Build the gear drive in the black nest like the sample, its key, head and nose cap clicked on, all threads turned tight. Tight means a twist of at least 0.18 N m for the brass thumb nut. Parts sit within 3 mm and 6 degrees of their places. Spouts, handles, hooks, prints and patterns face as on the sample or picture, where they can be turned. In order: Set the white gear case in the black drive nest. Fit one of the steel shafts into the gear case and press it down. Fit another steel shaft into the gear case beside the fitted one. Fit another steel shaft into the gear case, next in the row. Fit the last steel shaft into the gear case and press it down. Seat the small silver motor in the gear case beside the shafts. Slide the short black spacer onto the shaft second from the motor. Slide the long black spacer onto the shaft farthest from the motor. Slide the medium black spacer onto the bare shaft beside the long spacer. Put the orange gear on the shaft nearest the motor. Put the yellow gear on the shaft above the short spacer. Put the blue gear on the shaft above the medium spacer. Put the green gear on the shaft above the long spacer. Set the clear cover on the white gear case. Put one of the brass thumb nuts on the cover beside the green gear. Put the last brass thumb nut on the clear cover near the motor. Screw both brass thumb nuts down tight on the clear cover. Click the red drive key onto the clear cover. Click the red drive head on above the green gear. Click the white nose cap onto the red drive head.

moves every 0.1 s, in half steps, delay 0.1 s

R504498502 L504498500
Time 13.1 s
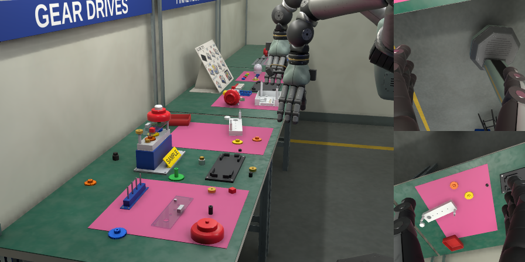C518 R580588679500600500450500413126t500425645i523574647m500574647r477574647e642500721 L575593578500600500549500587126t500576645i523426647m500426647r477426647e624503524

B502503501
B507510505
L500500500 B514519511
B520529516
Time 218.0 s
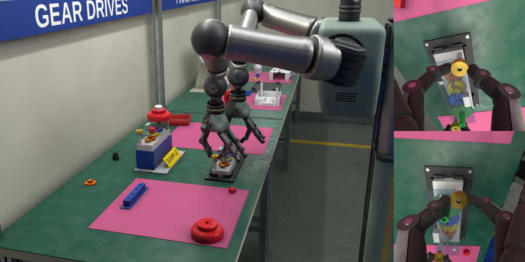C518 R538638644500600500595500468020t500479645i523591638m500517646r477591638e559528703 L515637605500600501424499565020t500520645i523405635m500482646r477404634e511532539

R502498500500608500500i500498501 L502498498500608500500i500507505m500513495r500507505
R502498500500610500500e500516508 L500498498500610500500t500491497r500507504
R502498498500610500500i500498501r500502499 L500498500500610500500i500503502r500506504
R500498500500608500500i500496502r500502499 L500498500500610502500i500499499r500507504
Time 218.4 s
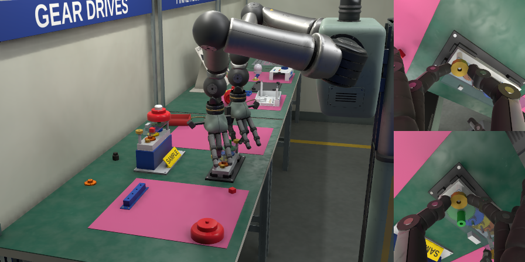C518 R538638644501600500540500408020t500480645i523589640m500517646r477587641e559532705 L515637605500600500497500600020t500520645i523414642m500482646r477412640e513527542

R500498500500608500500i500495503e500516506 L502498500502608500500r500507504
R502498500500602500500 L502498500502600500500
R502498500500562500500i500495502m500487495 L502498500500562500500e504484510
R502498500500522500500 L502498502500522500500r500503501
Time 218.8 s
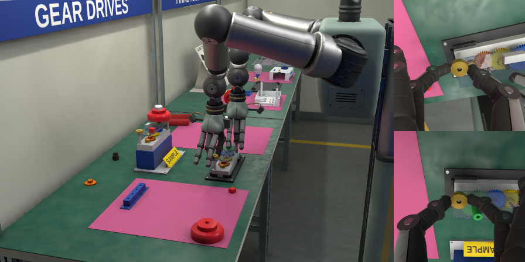C518 R538638644501600500474500404020t500480645i523584643m500517646r477588640e559535706 L515637605500600500561499579020t500520645i523416643m500482646r477418643e514523543

L502498502500504500500t500493497m500512496r500503501
Ri500496502 Lt500494498m500510497r500503501
Rt500506498i500497501m500490496 Lt500495498i500496498m500508497
R502498500500496500500t500502499i500499500m500497499 L502498500500496500500t500498499i500499499m500503499r500499500
R502498500500490500500t500499500i500502499m500501500 L502498500500490500500t500501500i500501500m500500499
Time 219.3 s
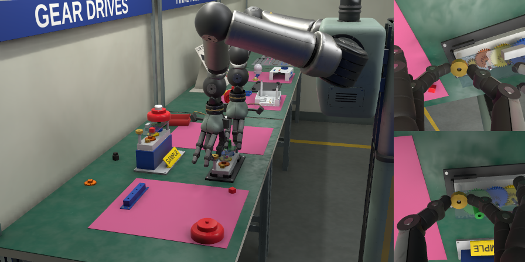C518 R538638644501600500472500404020t500480645i523578645m500518646r477588640e559535706 L515637605500600500562500579021t500520645i523415642m500481647r477421645e514523544

R502500500500468502500 L502498500500466500500i500501501m500499500
R502500500500440502500t500499500 L502500500500440500500t500501500i500503502
R502498500500416500500t500499500m500501500e500484494 L502500500500416502500t500501500
R502498500500400500500t500497500m500502500 L502498498500400502500t500504500i500497498m500498500r500496498
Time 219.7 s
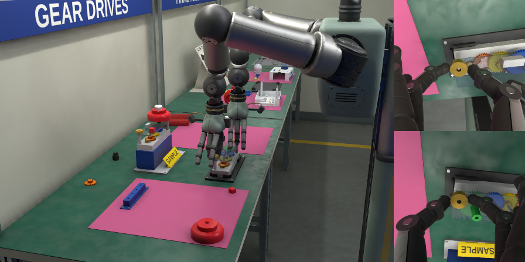C518 R538638644500600500505500400024t500478645i523581644m500520647r477588640e559533706 L515637605500600500533499594024t500521645i523416643m500479647r477420644e513526542

R502498498500392500500 L504498498500392500500
R504500500502390500500t500499500i500508496m500503500r500505496e497482488 L504498500500392500500t500503500i500490494r500490494e494520494
R502498500500390500500t500499500i500513492r500509493 L502500500500392500500i500489492r500488492
R502498500500390500500i500513492r500507495 L502500500500390500500i500490493r500487491
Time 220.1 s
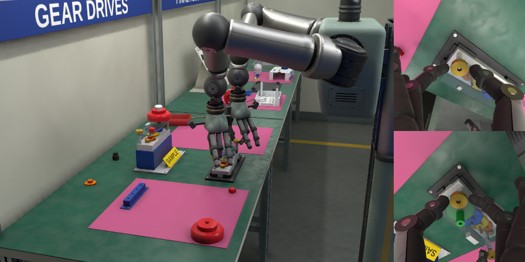C518 R538638644501600500577500436028t500476645i523585642m500522647r477589640e559529704 L515637605500600501454499589029t500524645i523411640m500477647r477413641e512531540

R502498500500392500500i500513491r500507495e499480488 L504500500500390500500i500491493r500488491e496520496
R502498500500400500500i500509493r500510491 L502498500500398500500i500492494r500491493
R504498500500436500500i500507494r500507494 L502498500500436500500
Rr500507494 L502498500500480500500r500497497
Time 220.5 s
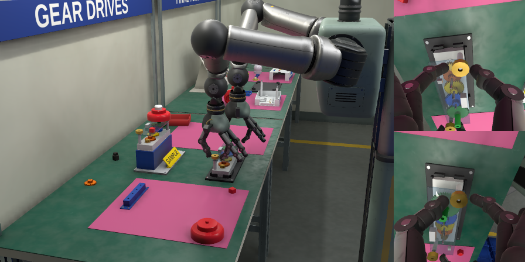C518 R538638644501600500600499506030t500475645i523599632m500523647r477597634e559526702 L516637605499600501405499532030t500525645i523400632m500477647r477400631e511534539

R502500500500496500500i500503498 Li500498498
Rr500504496 Lr500499499
Rr500502498
hold
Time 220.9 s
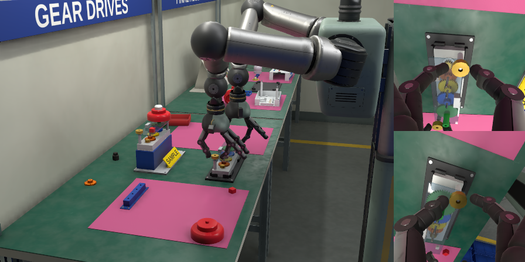C518 R538638644501600501599499511030t500475645i523603629m500523647r477601630e559526702 L516637605499600501404499528030t500525645i523398630m500477647r477398629e511534539

hold
R502498498
hold
R502498498
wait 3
R502498500500504500500t500503500m500496500 L502498500500502500500t500496500m500504500
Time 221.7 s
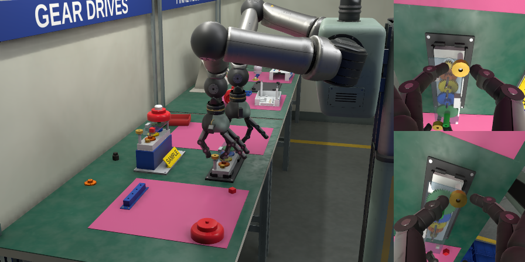C518 R538638644501600500599499510030t500475645i523603629m500523647r477602630e559526702 L516637605499600501404499528030t500525645i523398629m500477647r477398629e511534539

R502498500500506500500t500505500m500495500 L502498500500506500500t500495500m500505500
R502500500500506500500m500495500 L502498500500506500500t500495500m500505500
R502500500500508502500t500502500m500495500 L502500500500506500500t500499500m500505500
R502498500500508502500t500499500m500498500 L502500500500508500500t500501500m500502500
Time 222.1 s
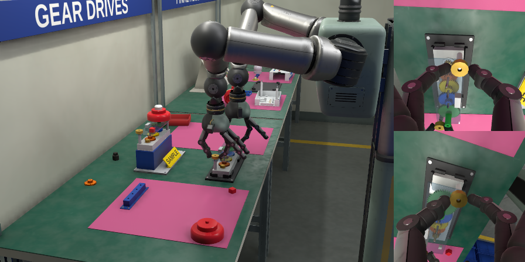C518 R538638643501600500600499505022t500478645i523603629m500519647r477602630e559526702 L515637605500600501405500533022t500521645i523398629m500481647r477398629e511534539

R502498500500510500500t500503499m500495498r500499500 L502498500500510500500t500496499i500501501m500505498r500501501
R502500500500526500500t500507498i500497503m500490496r500495504 L502498500500526500500t500492497i500505504m500509496r500503503
R502500500500550500500t500510497i500493506m500487495r500494505 L502500500500550500500t500489496i500506505m500513495r500506505
R502498500500578500500i500492506r500494505e500510506 L502498500500578500500i500506505r500506505e502482508
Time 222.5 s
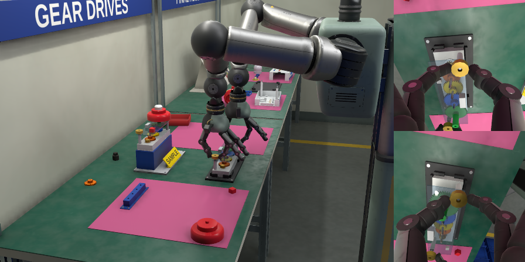C518 R538638643501600500599500484020t500479645i523600632m500518646r477599632e559528703 L516637605500600500415500552020t500521645i523401632m500483646r477400631e511534539

R502498500500598500500i500493506r500494505 L502498500500598502500t500491497i500506505r500506505
R502498500500606500500i500494505m500487495r500493505 L502498498500608502500i500506505r500506505
R502498500500610500500i500493504r500493504e500518508 L502496498500608500500i500507505r500507505e504478508
R502498500500610500500r500493504 L502498500500608500500i500507504r500507504
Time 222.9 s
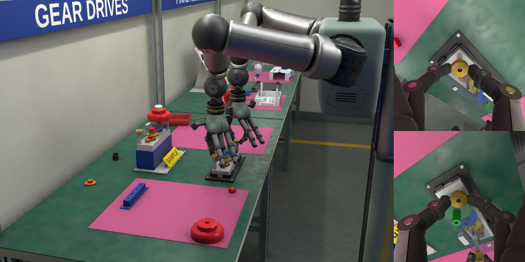C518 R538638643501600500558500418020t500479645i523592638m500518646r477591638e559531704 L515637605500600500477500597020t500520645i523408638m500483646r477407637e512529541

R502498500500608500500i500497502r500493504 L502498500500608500500i500504502r500507504
R502498500500610500500r500493504e500516506 L502498500500610500500i500505503r500507504e507476514
R502498500500602500500r500493504 L502498500502604500500i500506504r500507504
R502498500500562500500r500493503 L502498500502562500500i500506503r500507504
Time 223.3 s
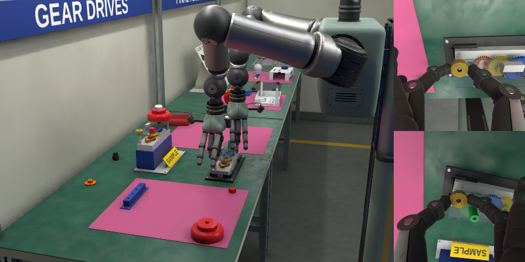C518 R538638643501600500481500402020t500479645i523586642m500517646r477583643e559535706 L515637605500600500555500584020t500520645i523415642m500483646r477416642e514524543

R504498500500522500500 L502498500500520500500
L502498500500504500500
Li500502501r500502501
Li500503501
Rt500506498i500502499m500490497 Lt500494498m500509497
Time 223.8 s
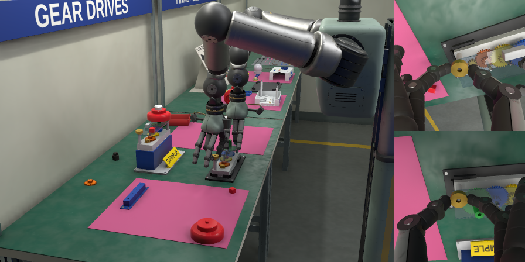C518 R538638643501600500472500404020t500479645i523586642m500517646r477578645e559535706 L515637605500600500562500578020t500520645i523420644m500483646r477421645e514523543

R502498500500496500500t500502499i500501500m500497499 L502498500500496500500t500498499i500499500m500503499r500500499
R502498500500490500500t500499500m500501500 L502498500500490500500t500501500i500497499m500499500r500499500
R502498500500466500500i500499500 L502498500500468500500i500498499
R502498500500440502500t500499500m500501500 L502498500500440500500t500501500
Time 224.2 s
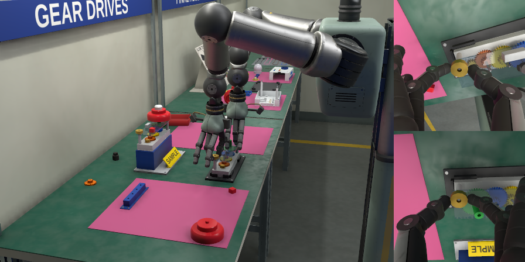C518 R538638644501600500484500401023t500478645i523585642m500519647r477578645e559535706 L515637605500600500552500585023t500521645i523419644m500481646r477420644e513524543

R502498500500416502500t500499500e500484494 L502498500500416500500t500502500m500499500
R502498500500400500500t500497500i500505497m500503500r500503499 L502498500500400500500t500503500m500498500
R502498498500392500500m500503500 L502498500500390500500m500498500
R502500500500392500500e497482488 L502498500500392500500e496518494
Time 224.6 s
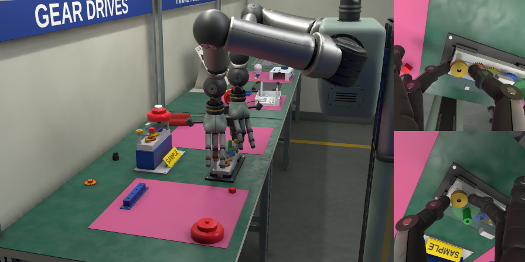C518 R538638643501600500552500415027t500476645i523585643m500521647r477580644e559532705 L515637605500600501483499599027t500523645i523419644m500479647r477420645e512529540

R502498500500390500500i500509494r500510495 L502500500500390500500i500492496m500498500r500492495
R502498502500390500500i500509493r500516491 L502498500498390500500i500487492r500486491
R504500500500390500500i500506495r500516490e499482488 L502498500498390500500i500486492r500485490
R502498500500398500500i500509493r500512491 L502498500500398500500i500487491r500487491
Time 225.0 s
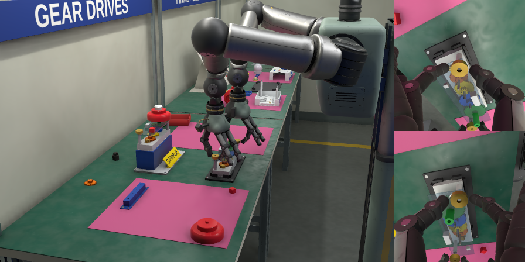C518 R538638644501600500598499482029t500475645i523591638m500522647r477594636e559527702 L515637605500600500415500553029t500524645i523408638m500477647r477409638e511533539

R502498500500438500500i500509493r500507494 L504500500500438500500i500490492r500490492
Ri500509492r500505495 L502498500r500493494e500496506
R502498500500496502500i500504496r500503497 L502498500500498500500e500496502
Ri500504496r500502498 Li500498498r500497498e500500502
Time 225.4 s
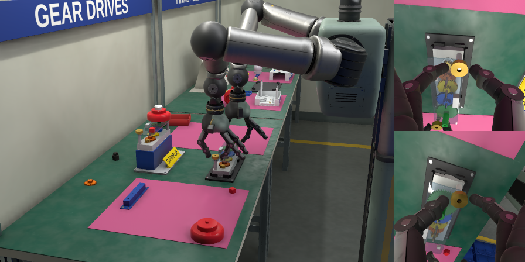C518 R538638644501600500599499510029t500475645i523598634m500522647r477601630e559526702 L515637605500600500404500528029t500524645i523402633m500477647r477399630e511534539

Ri500504496
R502500498500502500500t500502500i500506495m500498500r500501499 Lt500499500i500495495m500502500
R502500500500504500500t500505500m500495500 L502498500500502500500t500496500m500505500
R502498500500506500500m500495500 L502498500500506500500
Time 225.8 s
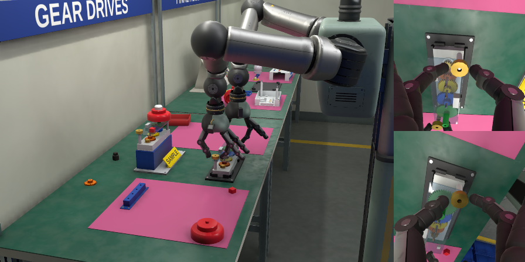C518 R538638644500600500600499509026t500477645i523600632m500521647r477602629e559526702 L515637605500600500404500529027t500523645i523403634m500479647r477397629e511534539

R502498500500508500500t500505500m500495500 L502500500500506502500t500496500m500505500
R502498500500506500500t500505500m500499500 L502500500500506502500t500496500m500502500
R502498500500506500500t500502499m500496498 L502498500500508500500t500499500m500503499
R502498500500510500500t500505498i500498502m500491496r500499501 L502498500500510500500t500497499i500496497m500507497r500501501
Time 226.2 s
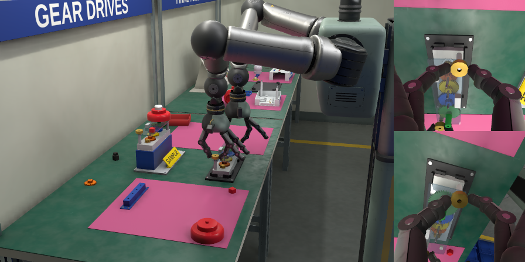C518 R538638644501600500600499504021t500480645i523603629m500519647r477602629e559526702 L515637605500600500406499534022t500520645i523402633m500481647r477397629e511534539

R502500500500528500500t500508497i500494505m500486495r500496503 L502498500500528500500t500494498i500499500m500512496r500505504
R502498500500550500500i500492507r500494505 L502498500500550500500t500492497i500504503m500513495r500507506
R502498500500578500500i500493506r500494505 L502498500500576500500i500507506m500513496
R502498500500598500500t500508497i500494505r500494505e498514506 L502498500500598500500t500491497i500507505r500506505e504480508
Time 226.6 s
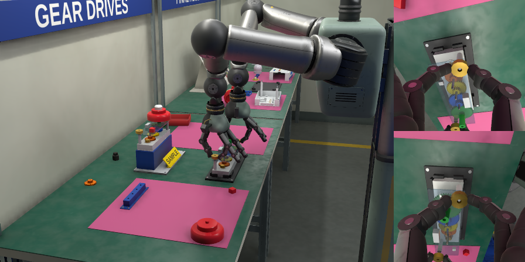C518 R538638644501600500595499468019t500480645i523596635m500517646r477597633e559529703 L515637605500600500424500565019t500520645i523406636m500483646r477403634e511532539

R502498500500608500500i500494504r500493505 L502498498500608500500t500492497i500504503r500506505
R502498500500608502500i500495503r500493504 L502498498500608500500i500503502r500507505
R500498498500610502500i500497502r500493504e500516508 L502498500500610500500i500504502
R500498500500612500500i500495503r500493504 L500498500502612500500i500502501e507476512
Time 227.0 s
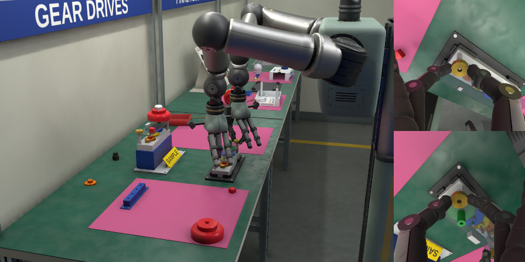C518 R538638644500600500540500409019t500481645i523589639m500518646r477589638e559532705 L515637605500600500497500600019t500520644i523411640m500483646r477410639e512528541

R500498498500610500500i500494503 L502498500502610500500i500503502r500503502
R502498498500600500500 L502498500500600500500i500505503r500503502
R502498500500562500500i500496502r500496502 L502498500500562500500
R502498500500522500500i500495502r500496502 L502498500500522500500i500502501
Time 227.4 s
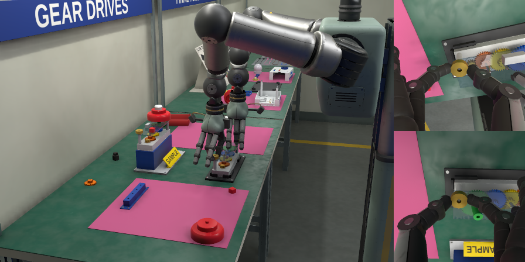C518 R538638644500600500474500403019t500480645i523583643m500517646r477584641e559536706 L515637605500600500561500580019t500519644i523416643m500482647r477413641e514524543

L502498500i500501500m500513495
Ri500496502r500497502
Rt500506498m500491497 Lt500494498i500501500m500510496
R502498500500498500500t500502499i500501500m500497499r500501500 L502498500502498500500t500498499i500499500m500503499
R502498500500490500500t500499500i500502499m500501500 L502498500502490500500t500501500i500499500m500499500
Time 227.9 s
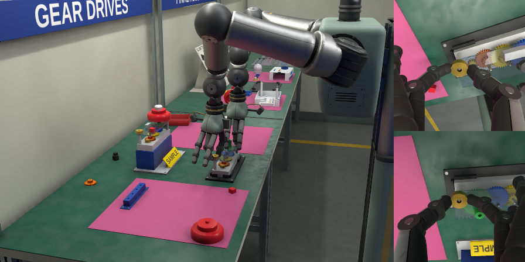C518 R538638644500600500472500404019t500480645i523579645m500517646r477581643e559536706 L515637605500600500562500579019t500519644i523417643m500482646r477413641e514524543

R502498498500466500500 L502498500500466500500
R502498498500440500500t500499500r500501499e498488492 L502498500500440500500t500501500
R502498500500416500500t500499500m500501500 L502498500500416500500t500501500m500499500
R502498500500400500500t500497500i500502499m500503500r500502499 L504500498500400500500t500503500m500498500e496518494
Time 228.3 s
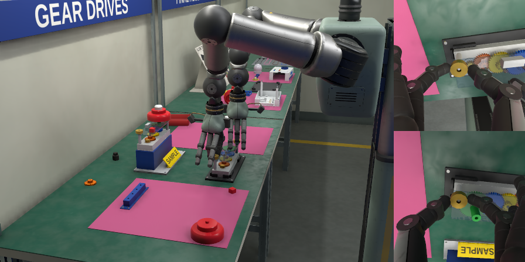C518 R538638644501600500506500400023t500478645i523581644m500519647r477582643e559533705 L515637605500600501532499595024t500521644i523416643m500480647r477413641e513526541

R504498500500394500500m500503500 L504500498498394500500t500503500
R504498500500390500500r500501499e500480490 L504498500498390500500i500497498m500498500r500497498
R502500500500390500500i500510494r500509495 L502498500500390500500i500490493r500492494
R502498500500390500500i500514492r500514492 L502498500500390500500i500486490r500489491
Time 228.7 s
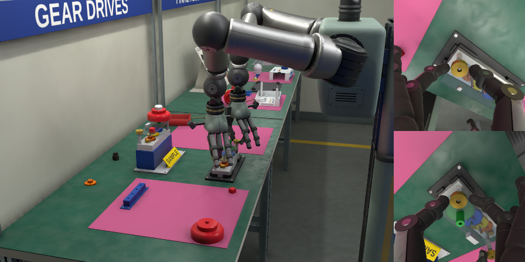C518 R538638644501600500576499436029t500476645i523582643m500522647r477584642e559529704 L516637605500600500453500588028t500524645i523415642m500478647r477412641e512531540

R502498498500392500500i500513491r500514491e500480490 L502498500500392500500r500488491e496518498
R502500500500400500500i500511491r500510493 L502498500500400500500i500490493r500491493
R504498500500438500500i500504496 L502500500500438500500i500494495r500494495
R502498500500478502500i500507494 L502500500498478500500i500496496
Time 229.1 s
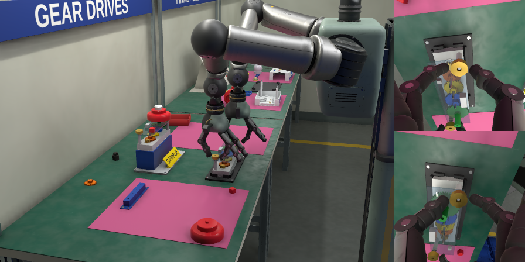C518 R538638644501600500600499506029t500475645i523595635m500522647r477598634e559526702 L516637605500600501405500532029t500524645i523401632m500477647r477399631e511534538

Rr500504496 L502498500r500498498
R502500500500500500500r500504496 Li500498499r500496497
Rt500502500m500498500 Lt500499501m500503500r500497497
R502498500500504500500t500505500m500495500r500504497 L502498500500504502500t500496501m500506500
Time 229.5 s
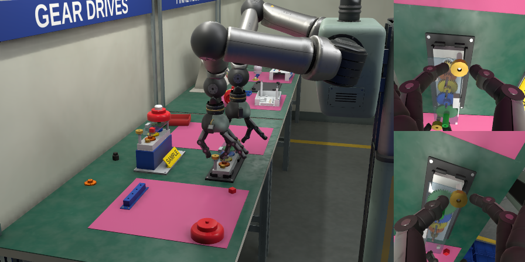C518 R538638644501600500599499510029t500475645i523599632m500522647r477599632e559526702 L515637605500600500404500528029t500524645i523397629m500477647r477399630e511534539

R502498500500506500500i500503497m500495500 L502498500500506502500t500496500
R502498500500506500500t500505500m500495500 L502498500500506500500t500494500m500506500
R502498500500508500500t500501500m500499500 L502498500500506500500t500498499m500503499
R502500500500508500500t500504499i500502498m500494498r500499500 L502500500500508500500t500495498i500502502m500508497r500502502
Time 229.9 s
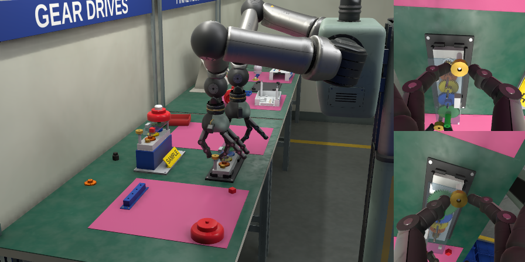C518 R538638644501600500600499506023t500478645i523599632m500519647r477602630e559526702 L515637605500600500405500532023t500521645i523397629m500481648r477398629e511534539

R504500500500510500500t500507498i500500499m500489496r500496503 L502500498500512500500t500493497i500505504m500513495r500505505
R502498500500526500500t500509497i500496503m500486495r500494505 L502498498502528500500t500491497i500506505m500515494r500506505
R502498500500550500500i500495504r500494505 L502498500502548500500i500506505r500506505
R502498500500578500500t500510496i500495503m500487495r500494505e500510504 L502498500500576500500i500506505r500506505e502484508
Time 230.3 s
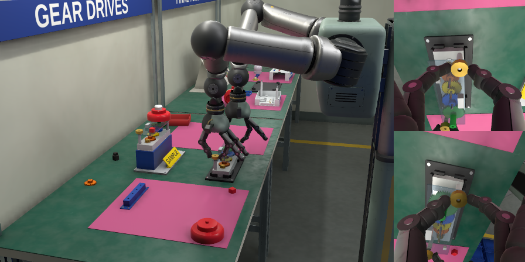C518 R538638643501600500600499490020t500479645i523594636m500517646r477598633e559528703 L515637605500600501412499547021t500521645i523402633m500482647r477402633e511534539

R502498500500600500500i500497502r500493505 L502498500500598500500i500506505r500506505
R502498500500606502500i500498501r500493504 L502498500500606500500i500507505r500507505
R502498500500610502500t500509497r500493504e498518508 L502498500500610502500e504478510
R502498500500608500500i500502499r500493504 L502498500500610500500
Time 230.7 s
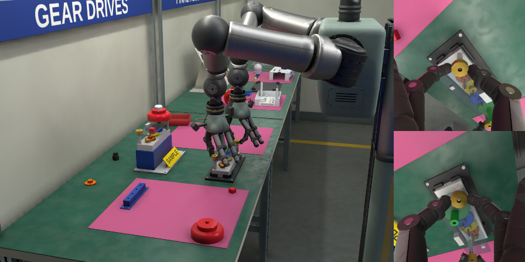C518 R538638643500600500567500425019t500480645i523586642m500517646r477590639e559531704 L515637605500600500466500594020t500520645i523409639m500482646r477409639e512529541

R502498500500610500500r500493504 L502498500500610500500i500503502r500503502
R502498500500612500500r500493504e500518506 L502498500502610500500
R502496500500602500500r500493503 L502496500502602500500e506480510
R502496500500564500500 L502498500500564500500
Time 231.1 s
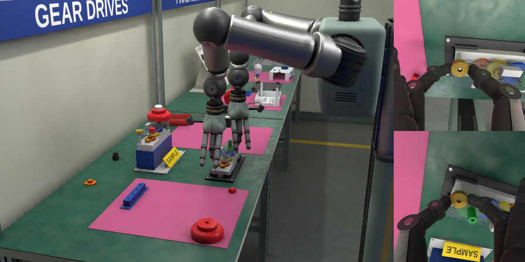C518 R538638644500600500490500400019t500480645i523588641m500517646r477582643e559535706 L515637605500600501546499589020t500520645i523413641m500482646r477413641e513524543

R502498500 L502498500500524500500
Lt500493498m500512496
Lt500496499i500499499m500507498r500499499
Rt500507498m500490497r500500501 Lt500497499i500498499m500505499
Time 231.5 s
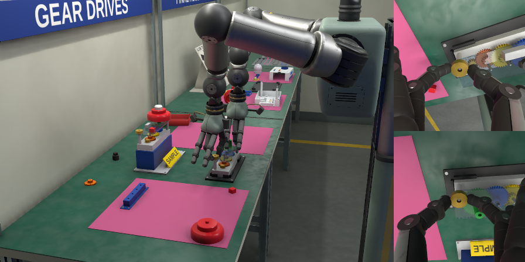C518 R538638644500600500472500404019t500480645i523588641m500517646r477578644e559535706 L515637605501600500562499578020t500520645i523413641m500482647r477413641e514524543

R502498500500498500500t500502499m500497499r500500501 L502498500500496500500t500499500i500499500m500502500r500499500
R502498500500490500500t500499500m500501500r500499500 L502498500500490500500t500500499i500501500m500501500
R502498500500466500500r500499500 L502498500500466500500t500501500m500500499r500501501
R502498500500440500500t500499500 L502498500500440502500m500500499
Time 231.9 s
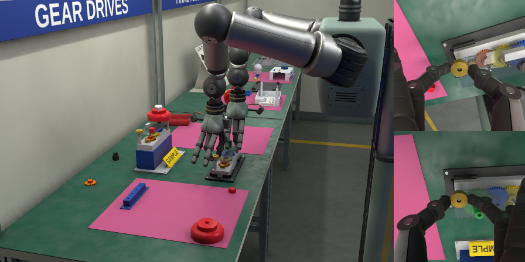C518 R538638644500600500479500402023t500478645i523588641m500519647r477577645e559535706 L515637605501600500557499582023t500521645i523414642m500481647r477412641e513525543

R504498500500416500500t500499500m500500499e500486492 L502498500500416502500t500501500i500496498m500500499e496514496
R504498500500400500500t500497500i500502499m500503500r500504498 L504500500500398500500t500503500i500495497m500498500
R502498500500392500500m500504500 L504498500500392500500
R502500500500390500500t500498500i500504497m500503500r500508496e500480492 L502498500500392500500t500502500i500497498m500498500
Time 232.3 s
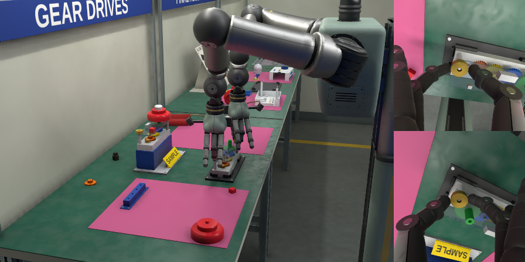C518 R538638644501600500544500410026t500477645i523589640m500521647r477579644e559532705 L515637605500600501493499600026t500523645i523415643m500479647r477413642e512529541

R502498500500392502500i500507494r500514492 L502500500500392500500i500493495m500498500r500495496
R502498500500392500500i500510492r500516491 L502498500500390500500i500492495r500491494e496518496
R502498500500390500500i500510492r500514491 L502498500500390500500i500486490r500492495
R502498500500396500500r500510493 L502498500500398500500i500488491r500491493
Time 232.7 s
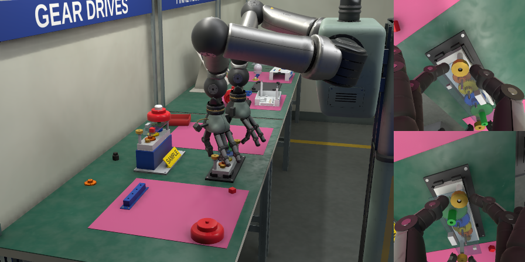C518 R538638644501600500596499472029t500475645i523597634m500523647r477595636e559527703 L515637605499600501422499562029t500524645i523412641m500477647r477408638e511533539

R502500500500438500500i500504497 L504500500500438500500i500493494r500493495
R502500500500480500500i500502498r500504496 L502498500500478500500i500495496r500492493
R502498500 Li500494495
hold
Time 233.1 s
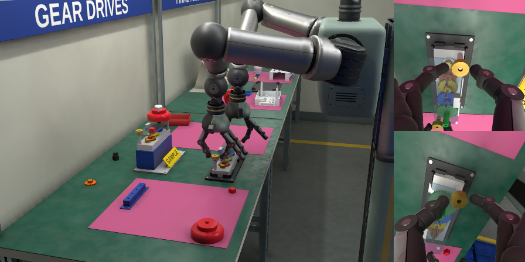C518 R538638644501600500599499510029t500475645i523602630m500523647r477601630e559527702 L515637605499600501404499527029t500524645i523401632m500477647r477400632e511535538

Rt500502500m500498500 L502498500500502500500t500498500m500502500
R502498500500504500500t500505500m500495500 L502500500500504500500t500495500m500505500
R502498500500506500500 L502500500500506500500m500505500
R502500500500506500500t500505500m500495500 L502498500500506500500t500495500m500505500
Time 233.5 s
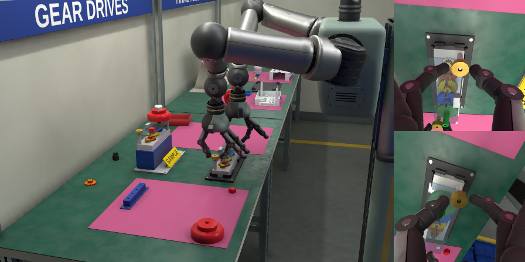C518 R538638644501600500600499508024t500478645i523599633m500520647r477602629e559527702 L515637605500600501404499529025t500522645i523398630m500480647r477397629e511535538

R502500500500506502500t500500499m500498500 L502498500500508500500t500501500m500505500
R502498500500508502500t500503499i500503497m500495498r500499501e500496496 L504498500500508500500t500497499m500504499r500501501
R502498500500512500500t500506498i500501499m500490496r500496503 L504498500500510500500t500494498i500502501m500509497r500504503
R502498500500526500500t500509497i500497502m500487495r500494505 L502498498500528500500t500490497i500505505m500513495r500506505
